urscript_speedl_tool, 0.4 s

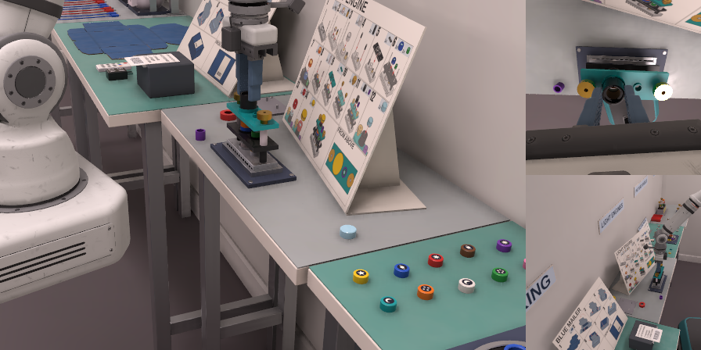R -16 348 1089, 1 100 1, 51 0 -86, 29. Base. Camera 481, 1 42 91, 100 -2 0

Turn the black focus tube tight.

speedl(in_tool([0.000, 0.000, 0.000, -0.01, 0.00, 0.75]), a=5)
rq_move(204)
set_base([0.000, 0.000, 0.000])
